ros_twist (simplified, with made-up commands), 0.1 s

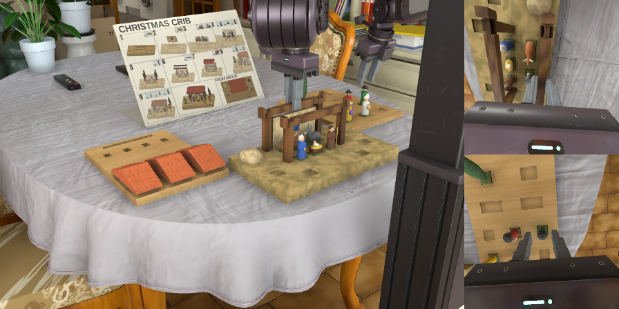R 395 -387 864, 26 0 -97, -2 -100 0, 35. L 291 -6 896, 0 0 -100, 100 -1 0, 13. Base. Camera -487 718 1252, 74 -52 -42, -58 -81 -2

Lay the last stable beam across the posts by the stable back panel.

right_twist: {linear: {x: 0.000, y: 0.000, z: 0.000}, angular: {x: 0.00, y: 0.00, z: 0.00}}
right_gripper: {position: 0.035}
left_twist: {linear: {x: 0.000, y: 0.000, z: 0.000}, angular: {x: 0.00, y: 0.00, z: 0.00}}
left_gripper: {position: 0.023}
cmd_vel: {linear: {x: 0.000, y: 0.000}, angular: {z: 0.00}}
